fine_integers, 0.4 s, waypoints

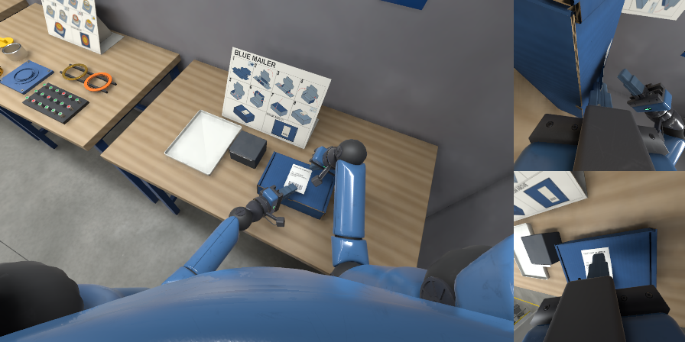R 514 -220 140, 36 19 -91, -42 -84 -34, 0. L 449 -140 96, 54 -82 -21, 21 -11 97, 0. Base. Head -2 61. Camera 96 -2 876, 48 -2 -88, -3 -100 0
51447,-21961,14030,-27350,7015,-4508,0,44865,-14022,9591,16894,6159,3328,34,0,0,0,-332,10680

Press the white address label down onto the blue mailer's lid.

52508,-19899,12614,-27350,7009,-4510,35,44853,-14024,9597,16894,6160,3328,17,3,-2,-4,-345,10680
